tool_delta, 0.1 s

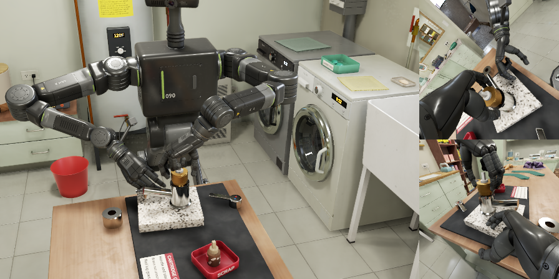R -167 792 1207, 64 74 20, 35 -4 -94, 58, tips 15 10 124, 24 83 125, 6 84 125, -10 40 66, -21 39 60. L -85 701 1112, -1 100 -6, 100 1 9, 61, tips 16 -9 125, 24 -84 126, 6 -85 126, -10 -40 62, -22 -40 56. Base. Camera 850, 0 47 88, 100 0 0

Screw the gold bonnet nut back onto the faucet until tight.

R492499508503499504506t500500500i500500500m494511502r500500500l501500499 L500499500501501458501t500500500i500500500m499499500r500500502l500500502 B500500500
